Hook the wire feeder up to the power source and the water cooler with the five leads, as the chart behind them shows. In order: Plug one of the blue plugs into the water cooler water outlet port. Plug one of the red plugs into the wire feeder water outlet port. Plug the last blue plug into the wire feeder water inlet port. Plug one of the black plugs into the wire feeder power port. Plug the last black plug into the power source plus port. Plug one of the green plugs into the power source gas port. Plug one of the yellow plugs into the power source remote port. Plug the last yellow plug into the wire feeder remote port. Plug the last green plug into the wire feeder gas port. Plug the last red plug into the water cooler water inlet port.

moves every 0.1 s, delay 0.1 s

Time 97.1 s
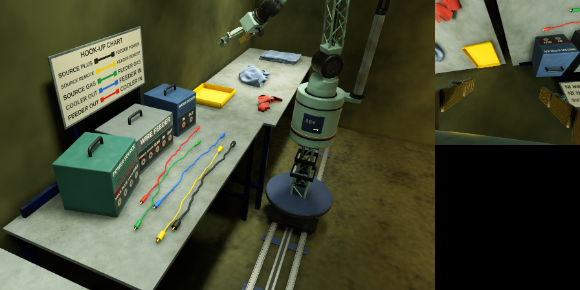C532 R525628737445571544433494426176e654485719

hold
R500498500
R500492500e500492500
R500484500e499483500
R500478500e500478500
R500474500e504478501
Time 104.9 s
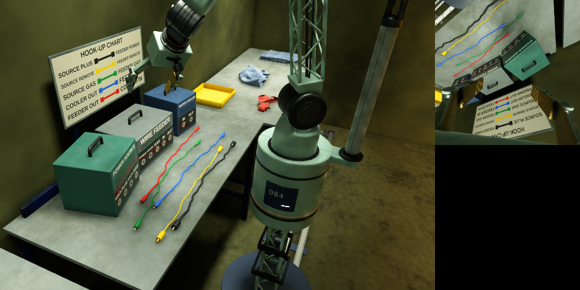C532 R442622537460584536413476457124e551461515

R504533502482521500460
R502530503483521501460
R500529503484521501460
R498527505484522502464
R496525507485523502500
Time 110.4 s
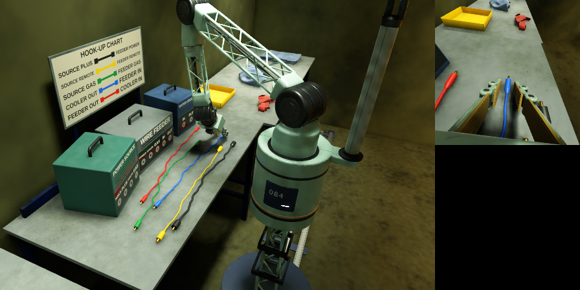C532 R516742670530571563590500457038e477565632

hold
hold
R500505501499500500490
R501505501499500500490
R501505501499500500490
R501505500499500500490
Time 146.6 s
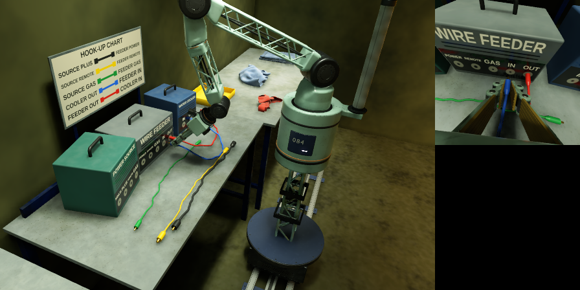C532 R454727619437573526539501592016e478551592

R492506504
R499501501
hold
hold
hold
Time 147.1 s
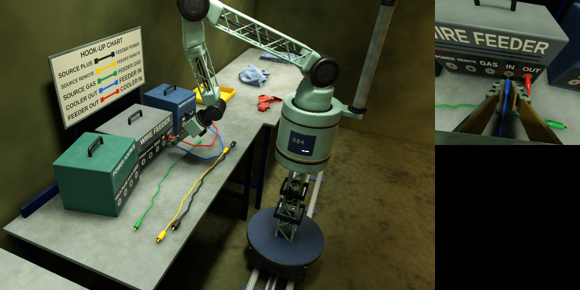C532 R452729621437573527539500592016e478552593

R500500500
R498501501
R496501502
R495500502
R494500502
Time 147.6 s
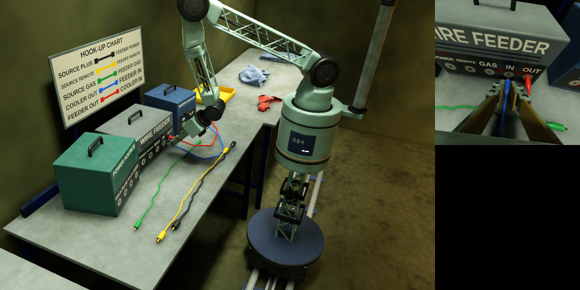C532 R451729621437573527540500592016e478552594

R495500502
R495500502
R495499502
R495499503
R494500503
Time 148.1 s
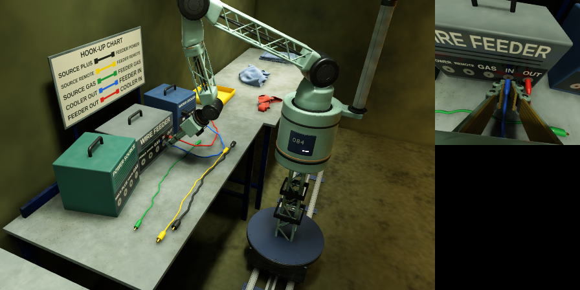C532 R448729622438573527539500592016e478551596

R493500503
R492500503500500501500
R492500503
R491500503
R490500504
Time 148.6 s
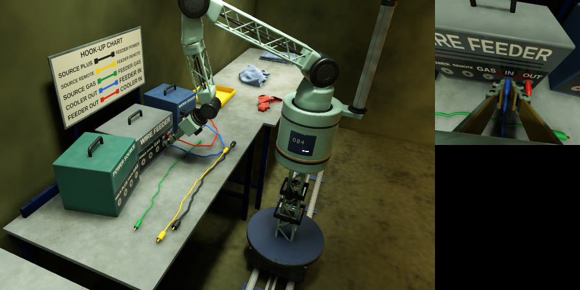C532 R446729623438574527539500592016e478550598

R490501504
R489501504
R487501505
R486500505
R500500500500500501500
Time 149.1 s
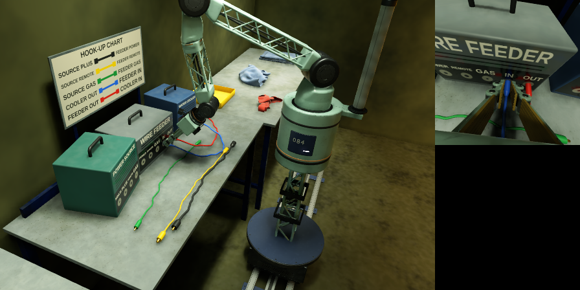C532 R444729624439575526539500592017e478549600

hold
R503501499
hold
hold
hold
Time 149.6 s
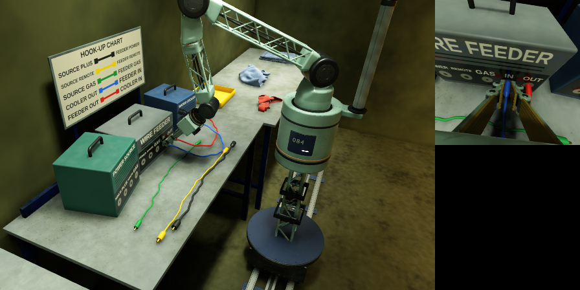C532 R444729624438574527539500592016e478550599

R503500499501500501500
R504500498
R504500498500500500500
hold
hold
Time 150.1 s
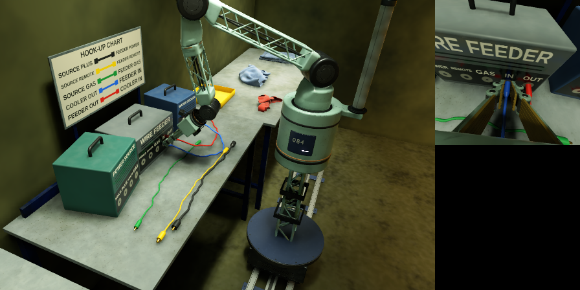C532 R444729624437572527540500592016e477551598

R500500500500500500500
hold
hold
hold
R500500500500500500500
hold
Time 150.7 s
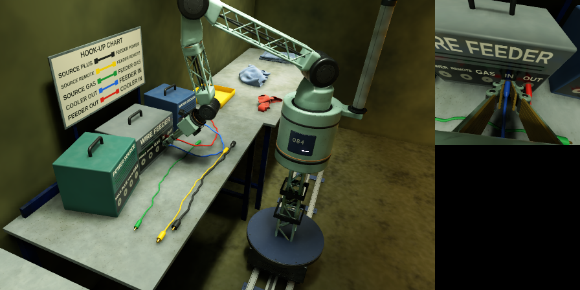C532 R444729624437572527540500592016e477551597

hold
hold
R500500500500500500529
hold
hold
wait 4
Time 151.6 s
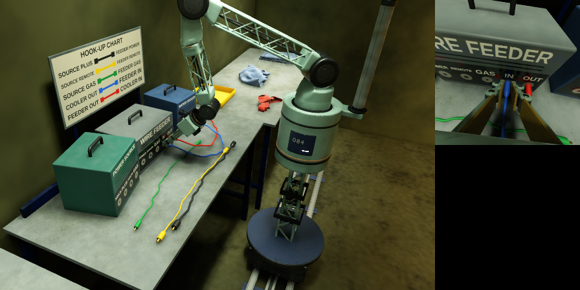C532 R445729624437572528540500592032e477551597

hold
hold
R505491498
R514478494500501499500
R527471494499508499500
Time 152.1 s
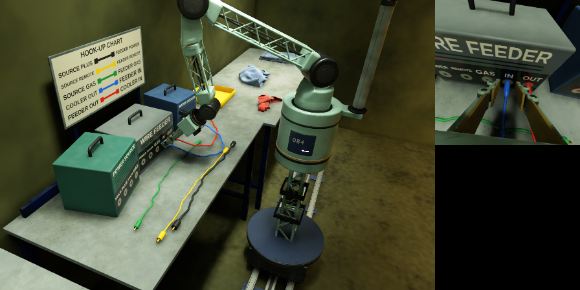C532 R446726623437573528540500592046e480547596

R536473497499518499500
R543484503500525499500
R550493510501529499500
R553499515502530499500
R554502517502530498500
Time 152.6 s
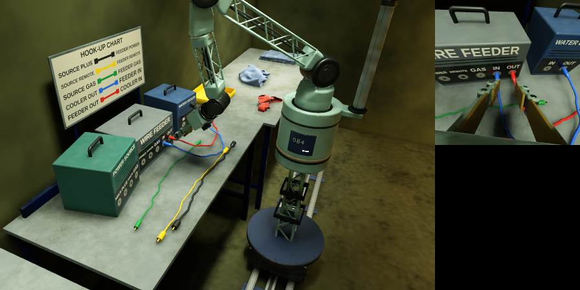C532 R468717624451574546570502571046e489538578

R555502517501530498500
R555502517501530498500
R555502517501530497500
R555502517500530497500
R554503517500530497500
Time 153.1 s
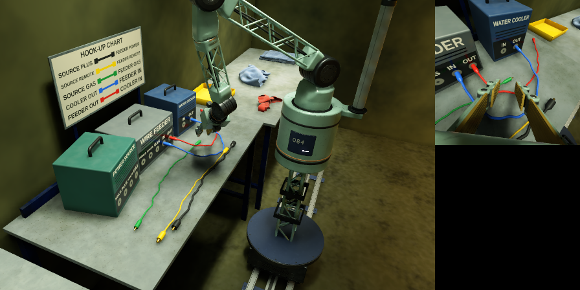C532 R497717632480575563596502528046e491538571

R554505517500530498500
R552509516499529498500
R551513516499528498500
R543515513499525498500
R532515509499520498500
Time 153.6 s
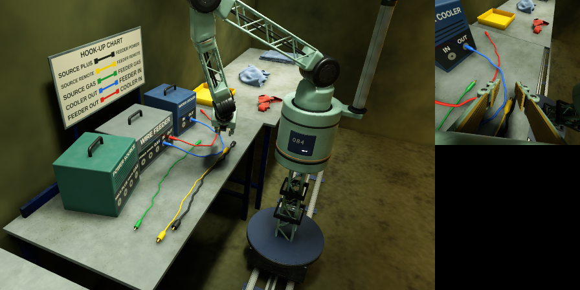C532 R524721640513576564598502478046e485544579

R520511506499513498500
hold
hold
hold
hold
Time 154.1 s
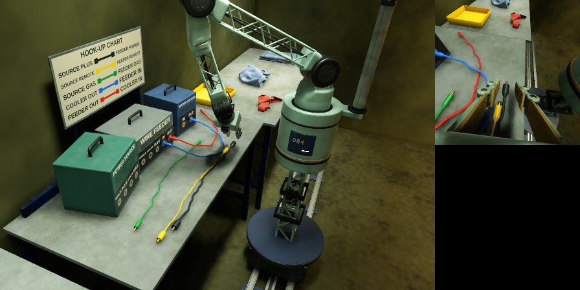C532 R531725642523576561593501464046e483546583

hold
R501512503
R501525505500500499500
R500533506
R500531505
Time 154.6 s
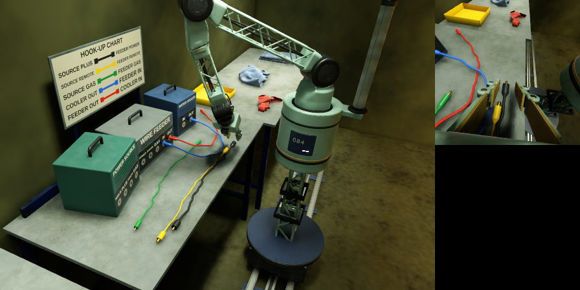C532 R531732644524576561593499464046e477557584

R500524504500500500500
R500516503
R500508501
hold
hold
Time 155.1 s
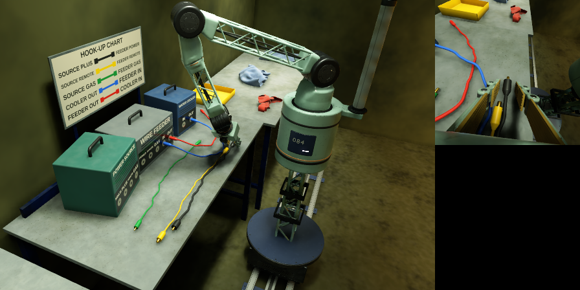C532 R532742645525575561593499463045e473566585

R500500500500500501460
R500500500500500500460
R500500500500500500460
R500500500500500500462
R500500500
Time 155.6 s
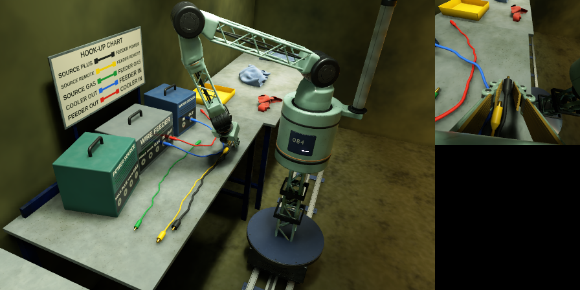C532 R532742645525575561593500463025e473566585

hold
R499498500
R497486498500499500500
R494472495500497500500
R484465486500492500500
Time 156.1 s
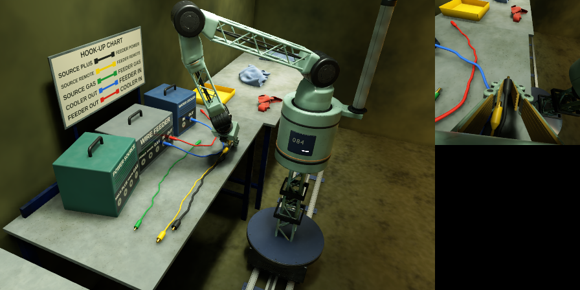C532 R531738645524575561593499465024e476559584

R473466477500486500500
R463473469501482499500
R458481465502479500500
R454489462501477501500
R453495461501476501500
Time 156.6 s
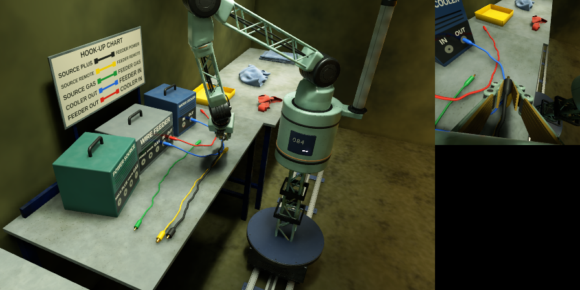C532 R513723631506575565600498493024e490542566

R452499461500476501500
R452501460499476502500
R452500460499476502500
R453500460499475502500
R452501460499475502500
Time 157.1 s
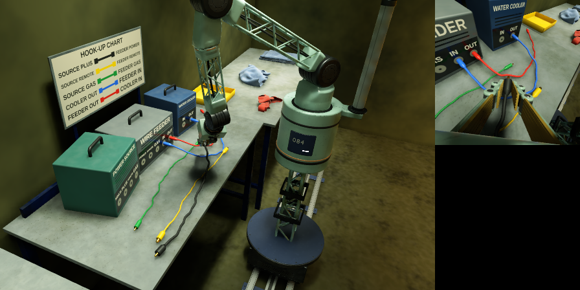C532 R488722611478575562594498534024e497541552

R453501461499475502500
R452501460498475501500
R452501460498475501500
R453501460498475502500
R453501461498475502500
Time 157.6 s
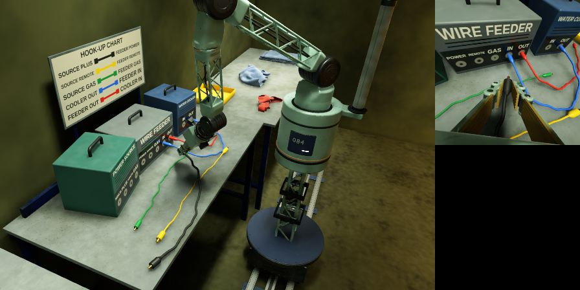C532 R462723590455575547571498571024e499541549

R454503465498477501500
R456505470498479501500
R461508479498484501500
R467511489498488501500
R473513498498493501500
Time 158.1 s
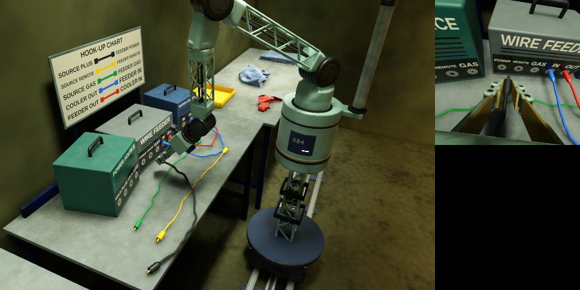C532 R439726575441575530544498590024e494544554

R479513503498496501500
R488509503
hold
R500500501
hold
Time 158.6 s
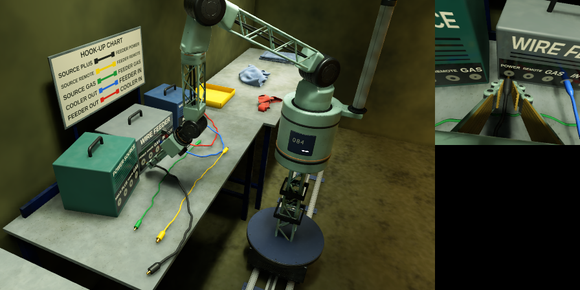C532 R432730576439575525539500592024e491548558

hold
hold
R500500500500500501500
R499500501501501503500
R498500501502501505500
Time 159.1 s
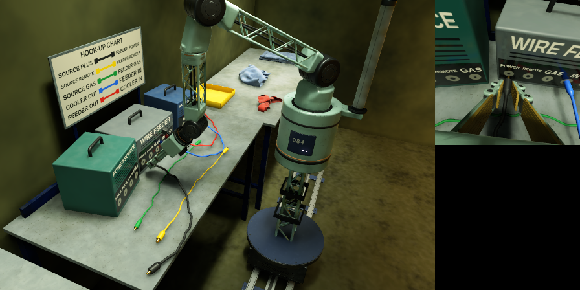C532 R432730576438574526539501592024e490549557

R498501501503501505500
R497501501
R496501501
R495500502
R495499502
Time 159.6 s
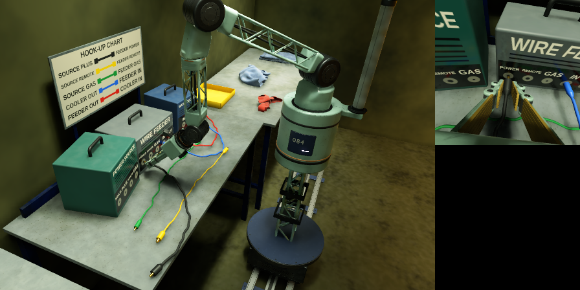C532 R430730577435571529540500591024e490552555

R495499502
R494499502500500501500
R493499503
R493499504
R494499504
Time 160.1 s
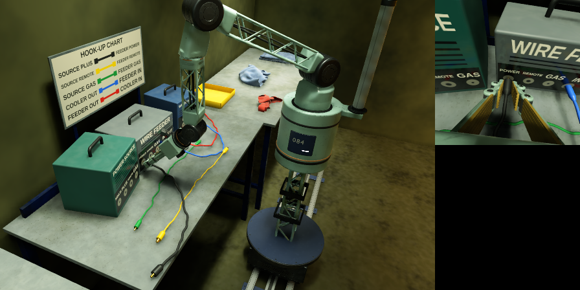C532 R428730578436571528540500592024e489552557

R493499504
R491499504
R490499504
R490499504
R500500500500500501500
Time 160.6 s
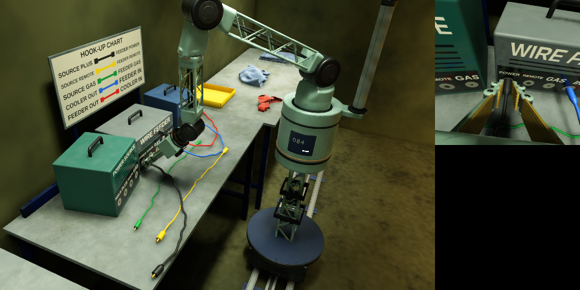C532 R426730579436572528540500592024e488552559

hold
hold
hold
hold
R500500501
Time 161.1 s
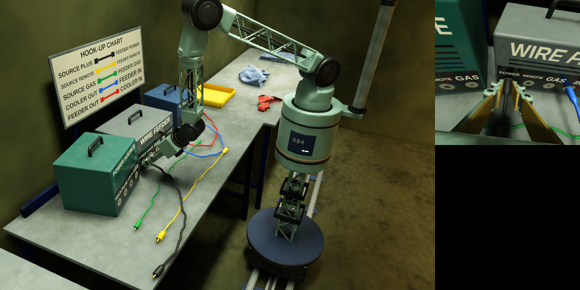C532 R426730579436571528540500592024e488552558

R500500501501500501500
R501500501
hold
hold
R501500500500501500521
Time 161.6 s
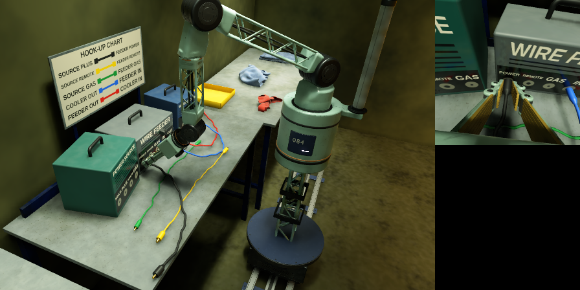C532 R426730579435570528540500592024e488553558

hold
hold
hold
hold
hold
R502497500
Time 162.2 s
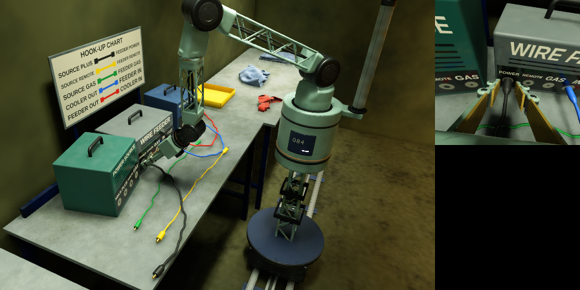C532 R427730579435570529540500591046e488553557

R507485498500499500500
R514474493500496500500
R521472483500488500500
R525477473500480500500
R525487461500477500500
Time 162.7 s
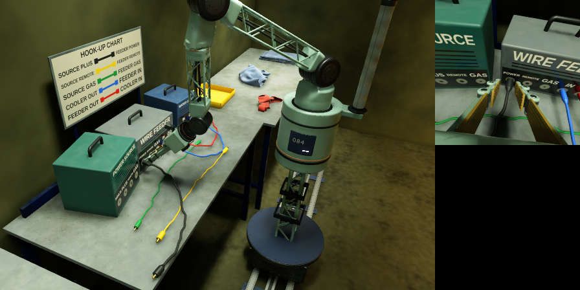C532 R435719572431570518525500597046e495541557

R524495450500477500500
R523500444500477500500
R523501444499478500500
R523501445499478499500
R522501444499477499500
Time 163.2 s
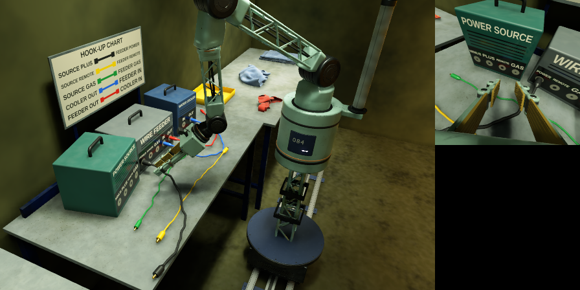C532 R447717544429570491486498599046e501540547

R522501444498477499500
R523501444498477499500
R523501444498477499500
R523500445498477499500
R523500445498476499500
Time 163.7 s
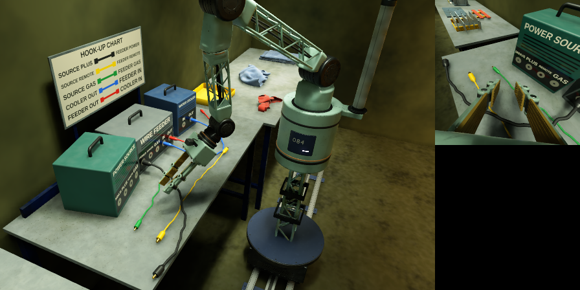C532 R458717514438570466450498586046e506540539

R523500445498476499500
R523501445498476499500
R523501445498477499500
R522500447498478498500
R521500452498479498500
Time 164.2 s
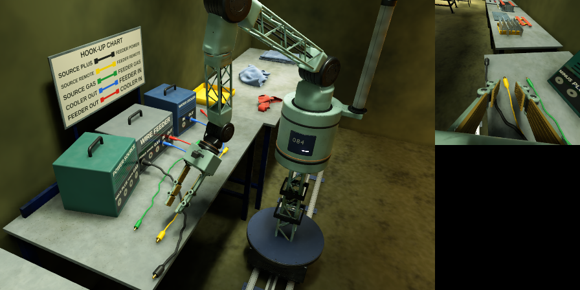C532 R470718485455570445421498561046e510540533

R517500462498482499500
R511500473498487499500
R505500486
hold
R500501500499498499500
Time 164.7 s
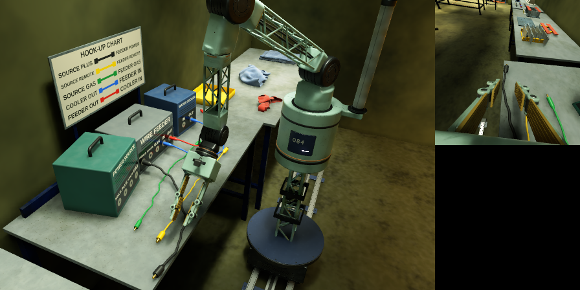C532 R475717472466570437411499546046e511540532

hold
hold
hold
hold
B504500500
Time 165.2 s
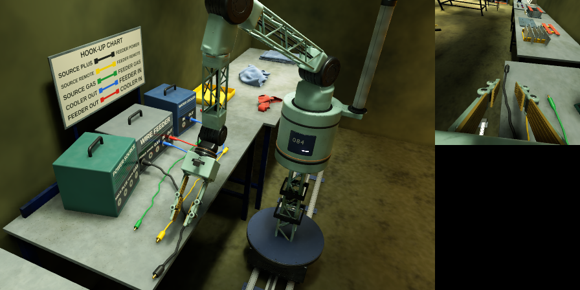C532 R475718472468570436411500545046e510541533

B516500500
B531501500
B544501500
B552500500
R499500500 B553501499
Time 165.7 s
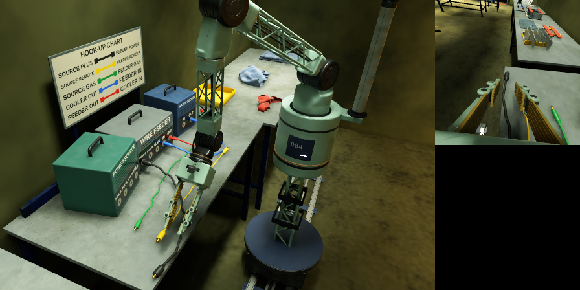C532 R468718457467570436411500545046e503541517

B548501499
B539500500
B526501500
hold
hold
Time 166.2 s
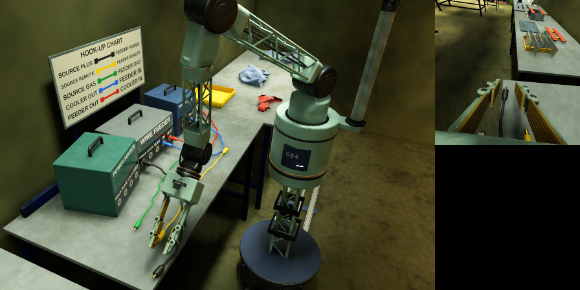C532 R461718440468570437411500545046e497541500

hold
hold
hold
hold
hold
